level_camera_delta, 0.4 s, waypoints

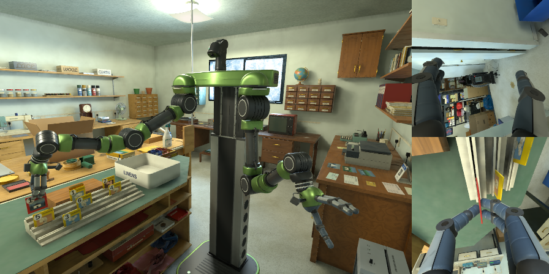R -696 435 812, -5 97 -23, 82 -9 -56, 0, tips 0 -8 145, 12 7 146, -12 8 146. L 394 391 556, 31 31 -90, -10 95 29, 126, tips 0 75 145, 12 -74 147, -12 -74 147. Base. Camera 587, 0 22 98, 100 -1 0

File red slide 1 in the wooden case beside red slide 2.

R500460499500500500501t500508497i500493497m500493497 L500500500500500500500 B500500500
